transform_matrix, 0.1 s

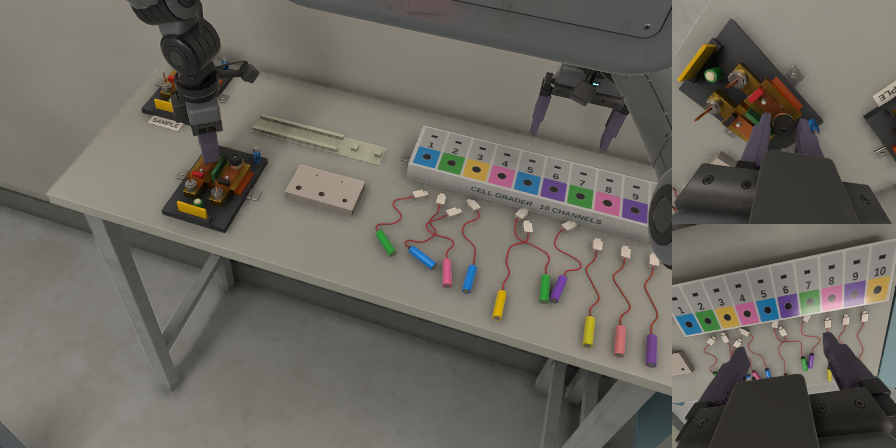R 367 -154 185, 0 0 -100, 0 -100 0, 94. L 253 420 60, 0 1 -100, 80 60 0, 33. Base. Camera -435 -39 819, 61 20 -77, 33 -94 2
right matrix: 1.000 0.000 0.000 0.367 0.000 -1.000 0.000 -0.154 0.000 0.000 -1.000 0.185; gripper: 0.094
left matrix: -0.599 0.801 0.000 0.253 0.801 0.599 0.005 0.420 0.004 0.003 -1.000 0.060; gripper: 0.033
base: 0.000 0.000 0.000

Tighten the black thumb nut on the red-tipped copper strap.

left matrix: -0.600 0.800 0.000 0.253 0.800 0.600 0.005 0.420 0.004 0.003 -1.000 0.060; gripper: 0.038
